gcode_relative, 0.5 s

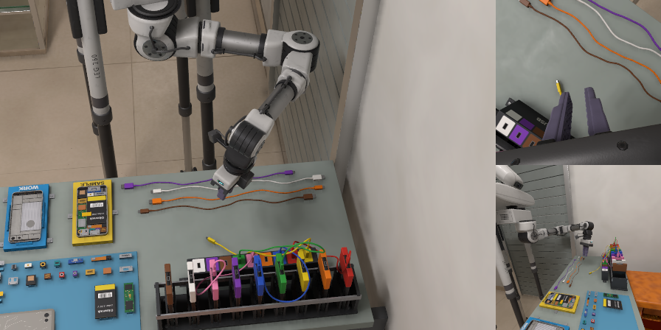R 630 60 148, -17 -17 -97, -59 80 -3, 18. Base. Camera 1721 -283 1624, -60 22 -77, 31 95 3

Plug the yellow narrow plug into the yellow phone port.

G91 G1 X45.8 Y-28.2 Z-75.7 A-5.7 B10.4 C-3.0 S17.7
